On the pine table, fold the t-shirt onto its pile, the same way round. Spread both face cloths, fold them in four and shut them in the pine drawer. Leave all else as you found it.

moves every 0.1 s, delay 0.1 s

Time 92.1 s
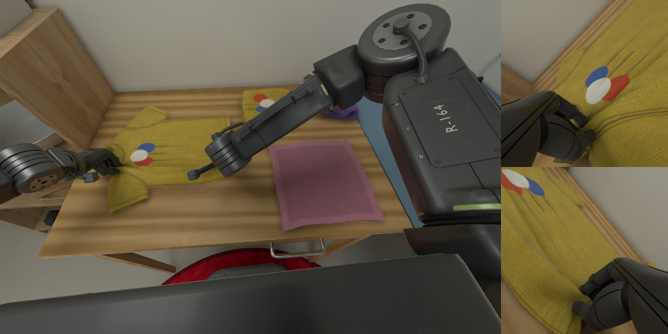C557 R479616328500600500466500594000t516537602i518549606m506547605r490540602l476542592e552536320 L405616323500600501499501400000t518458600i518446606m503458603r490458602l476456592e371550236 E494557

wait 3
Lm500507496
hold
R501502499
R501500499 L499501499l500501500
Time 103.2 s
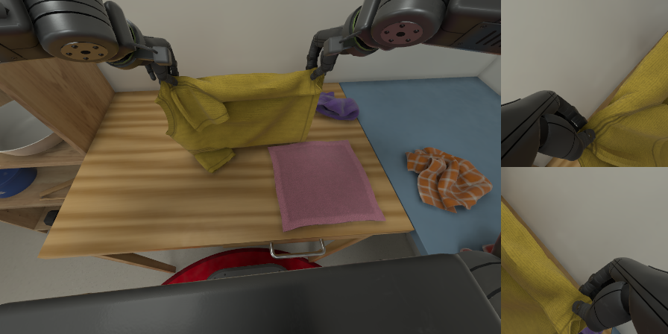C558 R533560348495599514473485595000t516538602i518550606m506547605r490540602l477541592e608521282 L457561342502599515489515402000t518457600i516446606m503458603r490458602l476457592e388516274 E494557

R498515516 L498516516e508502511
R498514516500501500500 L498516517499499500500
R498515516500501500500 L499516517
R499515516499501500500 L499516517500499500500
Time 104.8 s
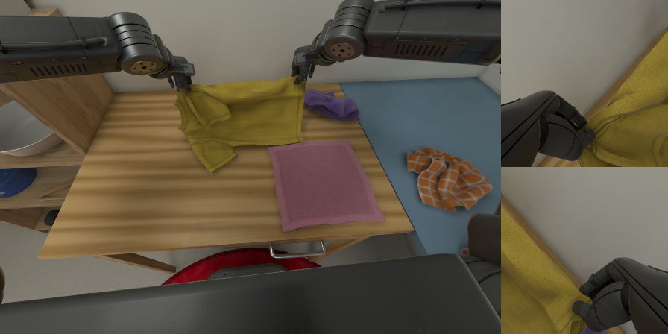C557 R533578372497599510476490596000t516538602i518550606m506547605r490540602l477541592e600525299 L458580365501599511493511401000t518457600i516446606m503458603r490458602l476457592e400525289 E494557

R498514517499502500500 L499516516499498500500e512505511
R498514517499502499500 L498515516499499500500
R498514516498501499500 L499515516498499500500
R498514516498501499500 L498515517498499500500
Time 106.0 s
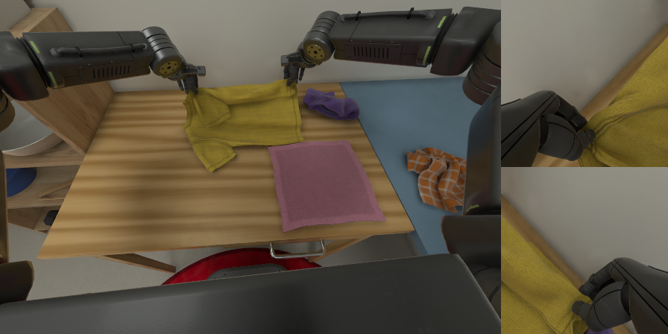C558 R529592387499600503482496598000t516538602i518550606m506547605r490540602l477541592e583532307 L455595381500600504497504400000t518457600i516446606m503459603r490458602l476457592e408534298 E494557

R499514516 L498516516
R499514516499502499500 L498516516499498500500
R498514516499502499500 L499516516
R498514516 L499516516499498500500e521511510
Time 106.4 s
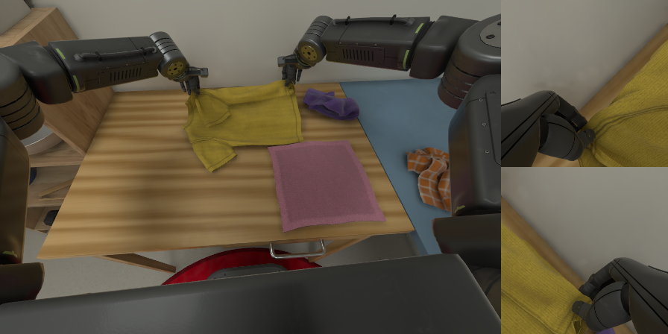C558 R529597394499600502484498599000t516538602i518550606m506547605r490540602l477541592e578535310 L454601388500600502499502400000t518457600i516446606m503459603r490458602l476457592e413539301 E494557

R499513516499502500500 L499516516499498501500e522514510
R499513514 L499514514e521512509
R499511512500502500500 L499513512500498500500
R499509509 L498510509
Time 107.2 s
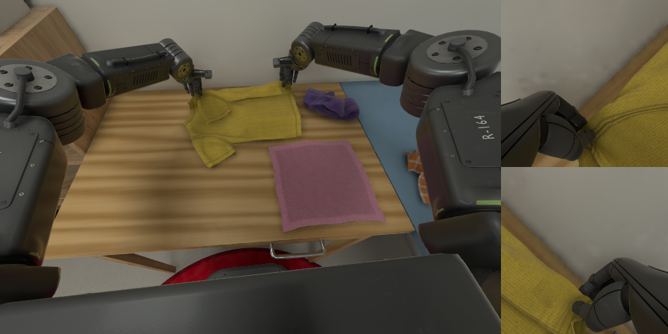C558 R528603401499600500487500599000t516538602i518550606m506547605r490540602l477541592e570542314 L454608396500600500502500400000t518457600i516446606m503459603r490458602l476457592e422546305 E494557

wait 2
R500502499 L500502499500499500500
R500503500 L500504500
R500504501 L500507501
R500505501500500499500 L499509502
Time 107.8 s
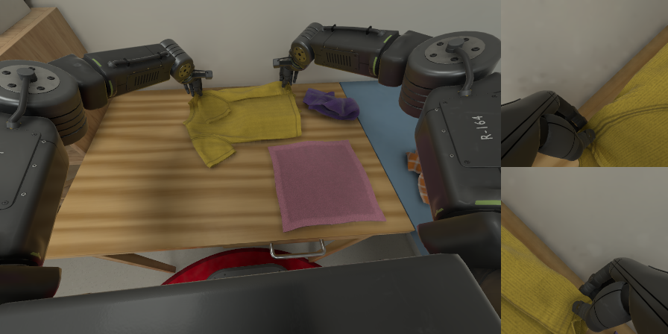C558 R528603402499600500487500599000t516538602i518550606m506547605r490540602l477541592e569543315 L454609396500600501503501400000t518457600i516446606m503459603r490458602l476457592e423547306 E494557

R500506501 L499510502
R500506501 L499510502
R500505501 L500509501
R500504501 L500507501499499500500
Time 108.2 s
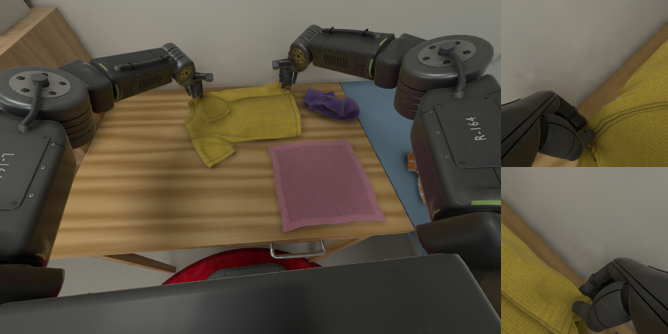C558 R528605403500600500487500599000t516538602i518550606m506547605r490540602l477541592e568544315 L454612397500600500503500400000t518457600i516446606m503459603r490458602l476457592e424549306 E494557

hold
hold
hold
hold
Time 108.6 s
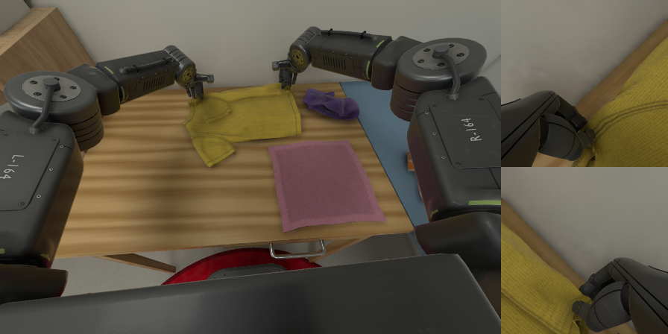C558 R529606403500600500487500599000t516538602i518550606m506547605r490540602l477541592e567545315 L454613398500600499504499400000t518457600i516446606m503459603r490458602l476457592e426551306 E494557

hold
L500501498
Rt502527483 Lm501506497
Rt500518490i498483492m498493496r499504501l499505500 Lt499486492i501520492m501501499r499496501l500496501
Rt498499499i499497497m498504499r500510501l498512501 Lt496506501i502506497m500491501r499490500l499489501
Rt497484503i500508499m498511500r500514501l499517501 Lt495521504i502497499m500484502r500486500l500487500
Rt498481503i502509499m499512500r500515500l500512500 Lt494525505i501495499m500483502r501490499l501486499
Rt498480503i501510500m499510500 Lt495524503m500486501r501491500l501492499
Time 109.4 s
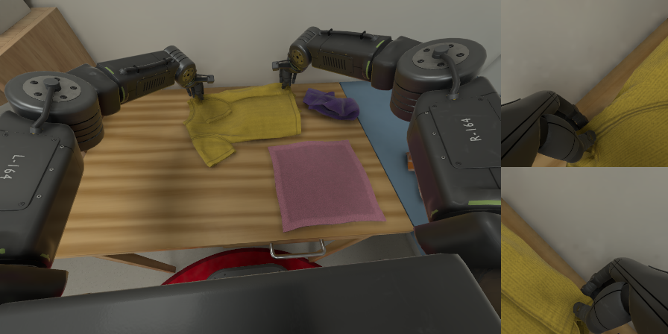C558 R528606403500600500487500599003t514535602i517550605m504551605r489549603l475552593e567545315 L454613398500600499504499400001t517462601i517446606m503451604r489450602l476448593e426551307 E494557

Rt499492501i500505500m499504500l501505499 Lt498510501m500495500r500495500l501495500
Rt500498500i500501500 Lt500502500i500499500m500500501l500498500
Rt500502500m500499500 Lt500497500m500502500
hold
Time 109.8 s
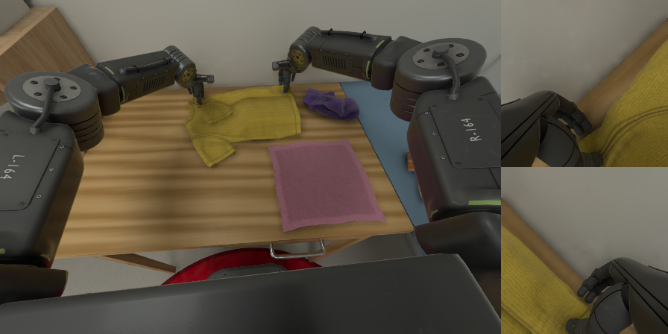C558 R528606403500600500487500599029t512518604i518560605m503560605r489559602l476559592e567545315 L454613398500600499504499400030t512483604i518441605m503439605r490442602l477440592e426551306 E494557

Rt500501500
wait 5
R500498499 L500498500
R500496501 L500496501501501500500
R500493503 L499492502
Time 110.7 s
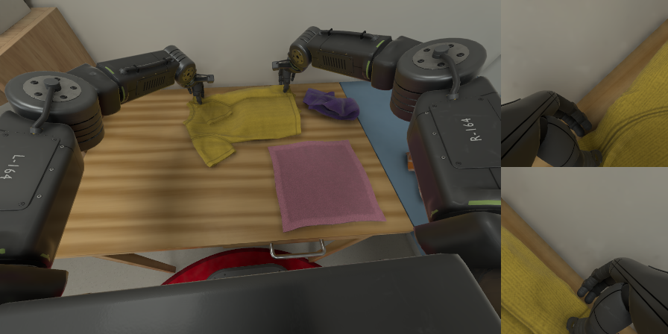C558 R529606403500600500487500599026t512520604i518559605m503559605r489559602l477561592e567545315 L454613398500600499504499400026t512480604i518441605m504441605r489441602l477439592e426551307 E494557

R500490504 L499489503
R499486504 L499486503
R499483503501501500500 L500483502
R500481501e496490500 L500481501501501500500
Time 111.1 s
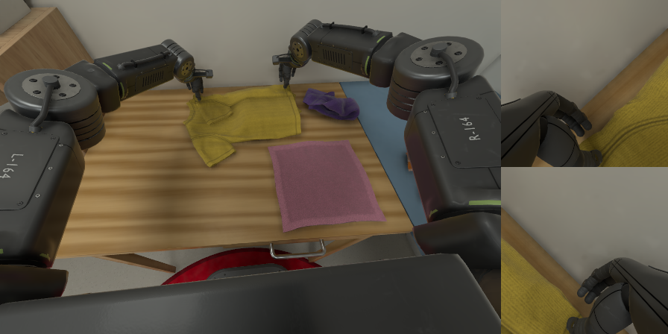C558 R528602405500600500487500599026t512520604i518559605m503559605r489559602l477561592e566545316 L453610399500600500503500400026t512480604i518441605m504441605r489441602l477439592e427550307 E494557

R500480499e498488499 L500480499
R500479497502500500500e502486498 L500480497502500500500
R500480496503500500500 L500480496503500500500
R500481496503500501500 L499481497
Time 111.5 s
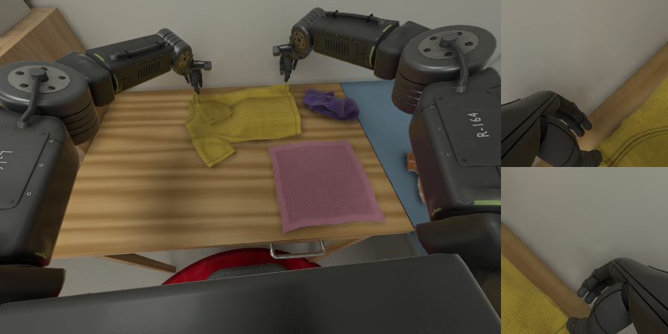C557 R531595407500600501487499599026t512520604i518559605m503559605r489559602l477561592e569541318 L456603401500600502504502400026t512480604i518441605m504441605r489441602l477439592e429546308 E494557

R500484496503500501500 L500484496503500500500
R500487496 L500487497
R500491497502500500500 L500491497502500501500
R500494497 L500494497
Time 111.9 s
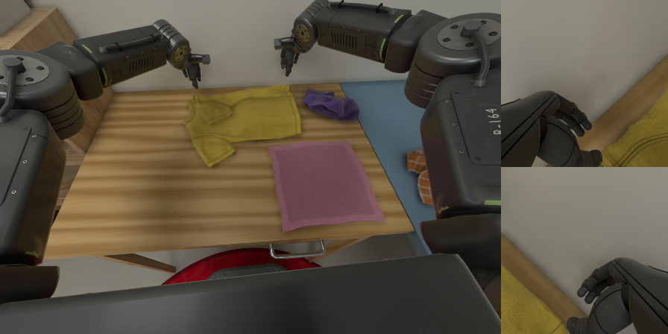C557 R531590407499600504487496599026t512520604i518559605m503559605r489559602l477561592e571537317 L456597401500600505504505400026t512480604i518441605m504441605r489441602l477439592e426543307 E494557

hold
L500499498
hold
hold
R500501496t500498500i500502500m500502500r501502500l500502500 L501500494t500504500i500497500m500497500r500496500l500496500
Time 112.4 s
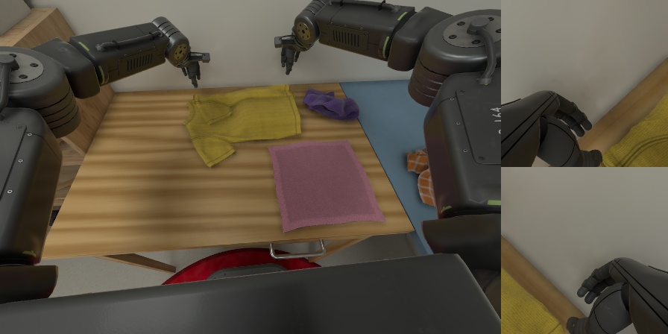C557 R531589407499600505487495599026t512520604i518559605m503559605r489559602l477561592e572536316 L456596400499600505504505400026t512480604i518441605m504441605r489441602l477439592e426541306 E494557

R500501492 L502499489
R501500487 L502498482500501499500l500497500
R501500482 L504497476e483484491
R501500477 L505496469e480482490
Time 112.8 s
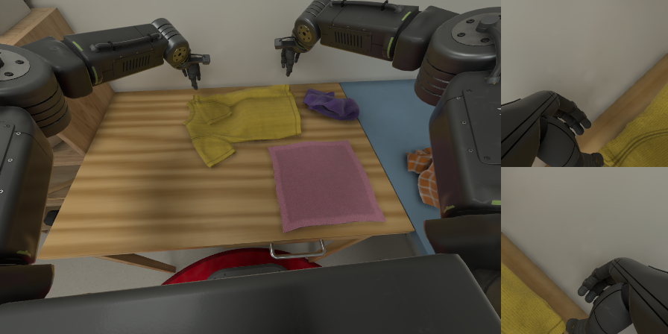C557 R531589404499600505487495599030t512518604i518561605m503561605r490561602l477563592e574535316 L456596397499600505503505400032t512483604i518438605m503438605r489437602l477436592e423540305 E494557

R501500474501499500500 L506496463499501500500e478481487
R501500471e519487490 L507497460499502500500e478484487
R501500470501499501500 L508497460
R501501470501500501500 L509498460499502500500
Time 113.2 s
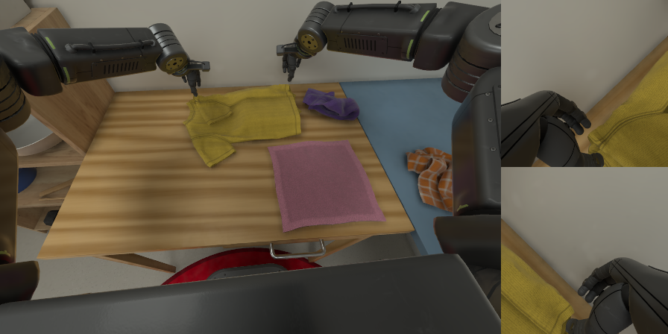C558 R529589396500600506487494599030t512518604i518561605m503561605r490561602l477563592e577532310 L456595386500600505501505400033t512484604i518438605m503438605r489437602l477436592e412534300 E494557

R501501470 L509499460499502500500
R501501470501500500500 L509500461499502500500
R501500470502500500500 L509500461498502499500
R501501470 L509500462498503499500e488492490
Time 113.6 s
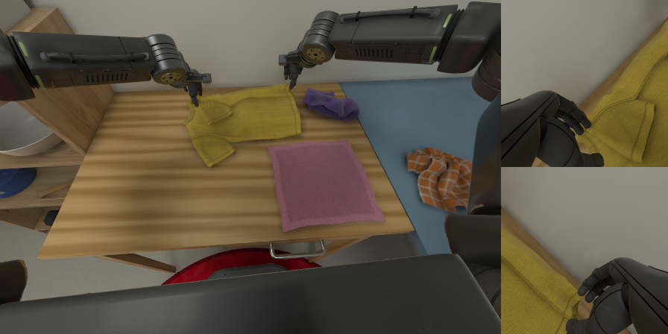C558 R529589385499600508487492599030t512518604i518561605m503561605r490561602l477563592e584529306 L459594372500600505499505400033t512484604i518438605m503438605r489437602l477436592e406531296 E494557

R501501470502500500500 L509501462e490490490
R501502470e515495489 L509502463499503500500
R501504470502500501500e514495489 L510504463
R501507470502500501500e514499490 L510507464498503500500
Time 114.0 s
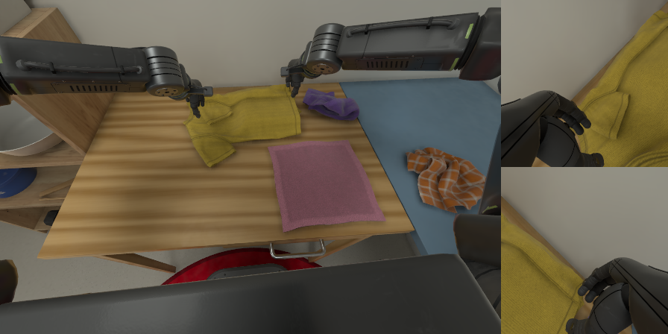C558 R529589377499599510487490599030t512518604i518561605m503561605r490561602l477563592e590528303 L461594361501600504496504400033t512484604i518438605m503438605r489437602l477436592e402528293 E494557

R501511469502500501500e514503491 L510511464
R501515469503500500500 L511514465498503500500
R501518470503500500500 L511517465499503500500
R501520470503500500500 L512520465499503500500
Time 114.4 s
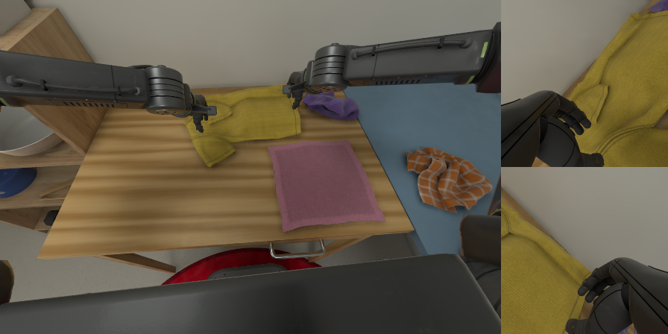C558 R530593366498599514487486598030t512518604i518561605m503561605r490561602l477563592e595529299 L465598348501600502493502400033t512484604i518438605m503438605r489437602l477436592e399528291 E494557

R501521470503500501500 L511522466499503500500
R501520472503499501500 L511521469498503500500
R501519476503499501500 L509519474
R500515481 L507516480499502500500
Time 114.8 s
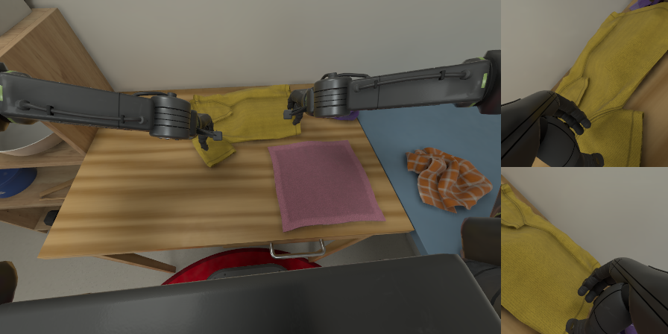C557 R533599359497598518486482597030t512518604i518561605m503561605r490561602l477563592e602533300 L471604340501600501491501400033t512484604i518438605m503438605r489437602l477436592e402531293 E494557

R500512486502500500500e502504499 L505512485
R500507491 L503508490
R500504495
hold
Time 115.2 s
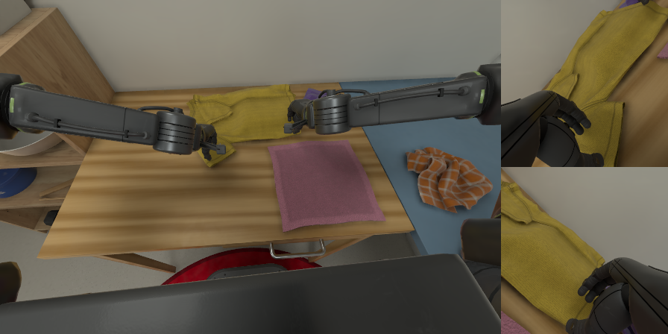C558 R530603353497598520487480597030t512518604i518561605m503561605r490561602l477563592e600536297 L470608333501600501488501401033t512484604i518438605m503438605r489437602l477436592e399534293 E494557

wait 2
R500501499501500500500t500502500r500498500l500498500
R500501499503500500500t501509499i500497500m500498500
R501502498505500501500t500502500i500499500 L500501500
R502503498507500501500t501506499i500497500 L500502500
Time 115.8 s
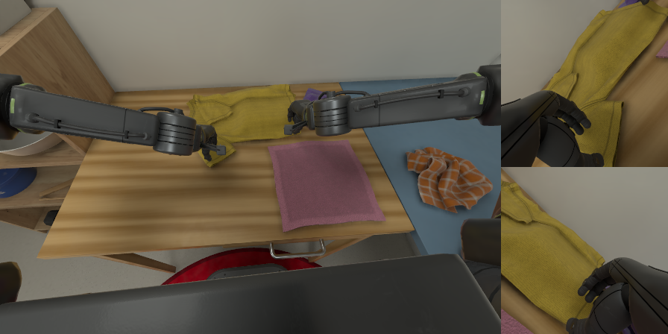C558 R530603353497598521487479597028t512520604i518560605m503561605r490560602l477562592e600536297 L470608333501600500488501401033t512484604i518438605m503438605r489437602l477436592e399535293 E494557

R503504497509500501500t500497500i500499500 L500503500499500500500
R504505497511500502500 L500503499
R504506497513500502500 L500504499
R504507497513500502500e507521495 L500504499
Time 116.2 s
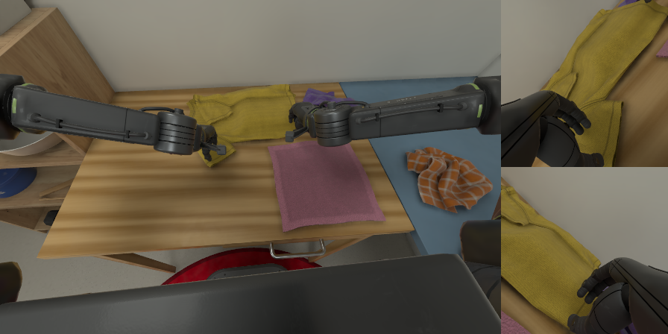C558 R531604353496595529487470595024t513522604i518558605m503559605r490559602l477561592e602540295 L470608333501600500488500401033t512484604i518438605m503438605r489437602l477436592e399535293 E494557

R503508497512500502500e507522495 L500505500500500501500
R504508498511501502500 L500505500
R503508498511501501500 L500505500
R503509498510500501500 L500505499
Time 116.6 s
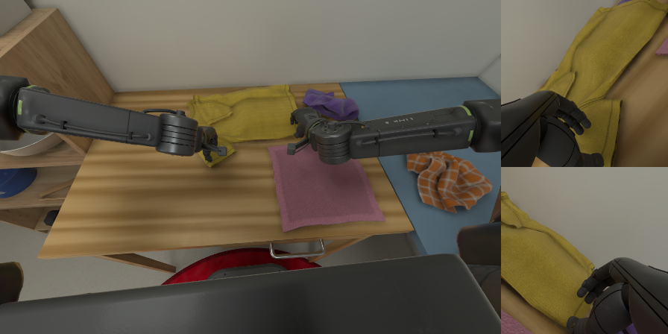C557 R535605355494590542487457590025t513520604i518558605m503559605r490559602l477561592e608546297 L473609335500600499489499401033t512484604i518438605m503438605r489437602l477436592e403535295 E494557

R503509498509500501500 L500504499
R502509498509500501500 L500504499
R502508498508500501500 L500504499
R502508498508500501500 L500505499
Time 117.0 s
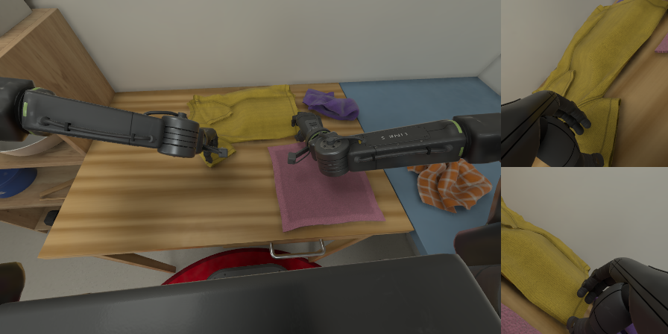C557 R536608355493585552488448584025t513520604i518558605m503559605r490559602l477561592e608551296 L473611335500600500489499401033t512484604i518438605m503438605r489437602l477436592e403536295 E494557

R501508499506500501500e502513497 L499505499
R501508500506500501500 L499505499e500498500
R501509501505500501500 L500504499
R501509501505500501500 L500504499
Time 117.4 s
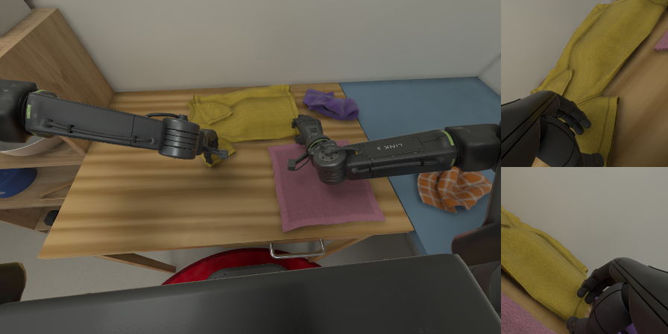C557 R536610355492581558489441580026t513520604i518558605m503559605r490559602l477561592e609555295 L473612335500600499489499401033t512484604i518438605m503438605r489437602l477436592e403537295 E494557

R501508501504500501500 L500504499
R500507501504500501500e500510498 L500505499
R500507502503500500500e500510498 L500505499
R500505504502500500500e500509498 L500505499
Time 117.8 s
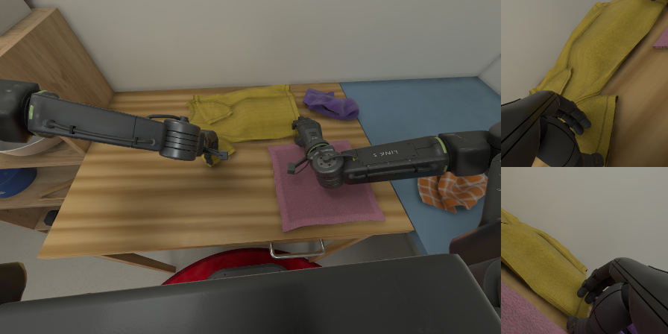C558 R534613353492578562490438577026t513520604i518558605m503559605r490559602l477561592e605559292 L470613334500600500488500401033t512484604i518438605m503438605r489437602l477436592e401537295 E494557

R500503505e499506499 L499504499
R499501506501500500500e499503500 L499503499
R499501506 L499503499
R499501507
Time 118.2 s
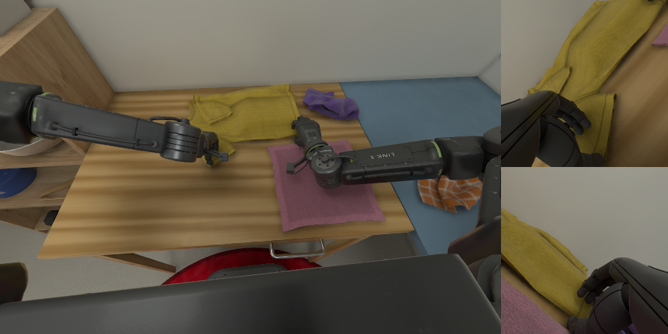C558 R534614355492577564490436576025t513520604i518558605m503559605r490559602l477561592e605562292 L470615334500600499488499401033t512484604i518438605m503438605r489437602l477436592e401538295 E494557

R499501507
R499501506
R499501505t500499501
hold
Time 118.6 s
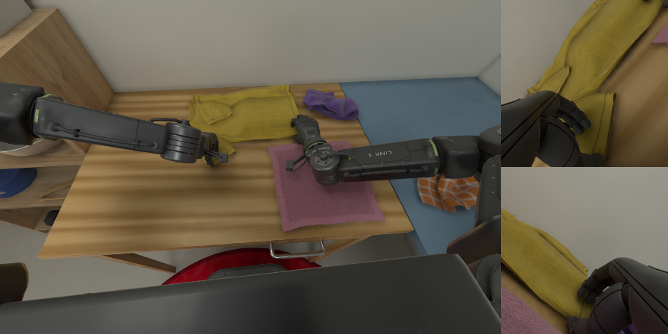C557 R536614360491576564489436576025t513521604i518558605m503559605r490559602l477561592e608561295 L473615335500600499489499401033t512484604i518438605m503438605r489437602l477436592e404538296 E494557

R500501502
hold
Rt499498500
hold
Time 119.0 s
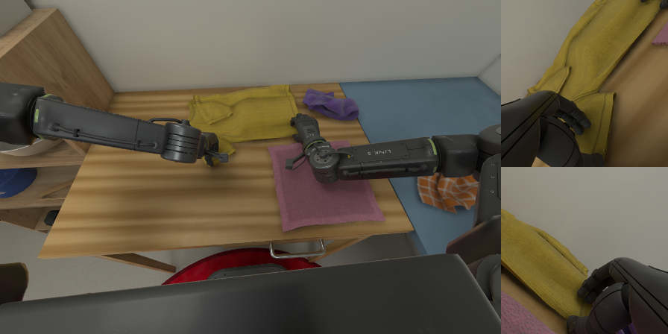C557 R536614361491576564490436576024t513521604i518558605m503559605r490559602l477561592e607561296 L473615335500600500489499401033t512484604i518438605m503438605r489437602l477436592e404538296 E494557

Rt499499500i500501500r500499500
Rt500504500i500496500m500496500r500494500l500495500
R499502500 L500501499
R499502501t500504500m500496500r500494500l500495500
R499502501t500504500i500496500m500496500r500494500l500494500
R499502501i500496500m500496500r500494500l500494500
